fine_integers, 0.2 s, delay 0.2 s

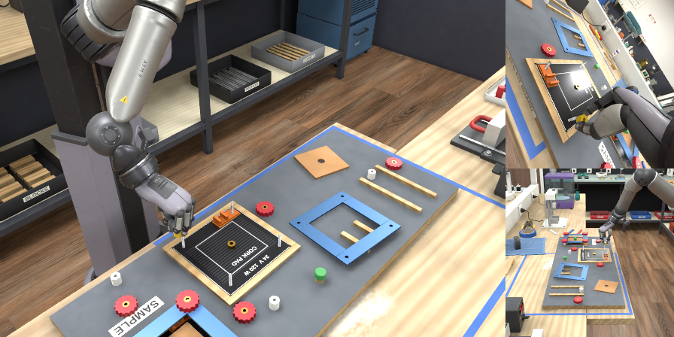R 368 -416 74, 0 0 -100, 100 -7 0, 5, tips 12 25 105, 13 47 106, 5 38 53, -8 35 48. Camera 690 -921 660, -28 74 -61, 94 35 0
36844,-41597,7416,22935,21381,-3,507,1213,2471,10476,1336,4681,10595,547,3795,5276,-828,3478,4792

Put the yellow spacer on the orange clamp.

41606,-31334,7633,22956,21405,0,0,1359,3801,10126,1551,3325,10069,547,3811,5223,-828,3595,4682
